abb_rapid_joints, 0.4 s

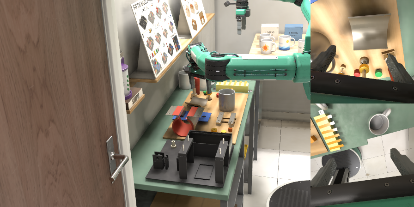R joints 137 64 -120 104 112 -98 37, 517 -398 306, 0 0 -100, 0 -100 0, 110. L joints 92 20 -95 82 98 -82 126, 634 27 100, -6 -10 -99, 90 -44 -1, 103. Torso joints 563. Base. Camera 69 1851 849, 38 -84 -39, -92 -38 -7
T_ROB_R: MoveAbsJ [137.2,63.7,-120.0,104.3,112.0,-98.0,36.8], vmax, fine, tool0;
T_ROB_R: g_MoveTo 110.0;
T_ROB_L: MoveAbsJ [92.2,19.8,-95.2,82.3,98.1,-82.4,125.6], vmax, fine, tool0;
T_ROB_L: g_MoveTo 103.0;
Set_torso [563.0];
Set_base [0.0,0.0,0.0];

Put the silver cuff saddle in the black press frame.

T_ROB_R: MoveAbsJ [137.1,63.8,-120.1,104.4,111.9,-98.0,36.8], vmax, fine, tool0;
T_ROB_L: MoveAbsJ [89.6,20.3,-97.0,80.4,96.0,-77.1,137.5], vmax, fine, tool0;
Set_base [0.0,-0.2,0.0];
